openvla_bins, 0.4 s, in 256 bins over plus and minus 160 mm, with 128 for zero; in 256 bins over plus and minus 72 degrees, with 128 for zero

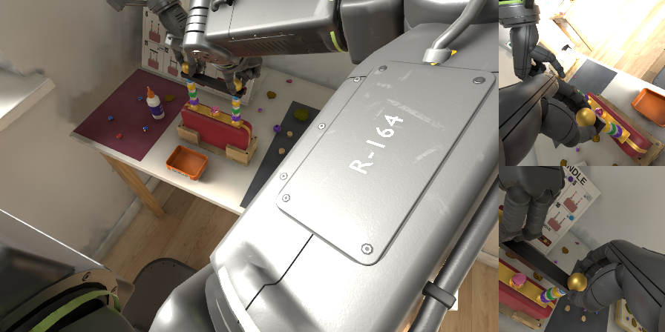R -26 -173 547, -4 51 86, 45 -76 47, 17, tips 13 24 104, 20 56 105, 5 53 104, -8 34 54, -18 33 48. L -136 -220 570, -5 50 86, -78 -56 27, 18, tips 12 -23 104, 20 -53 105, 5 -53 104, -8 -34 54, -18 -33 49. Base. Camera 644, 4 -50 -87

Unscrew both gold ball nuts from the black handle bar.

129 128 128 131 91 63 3 128 129 128 128 127 128 128 127 128 128 128 126 129 128 126 128 128 127 132 91 63 3 129 125 128 128 130 127 128 129 128 128 128 126 129 128 126 128 128 128
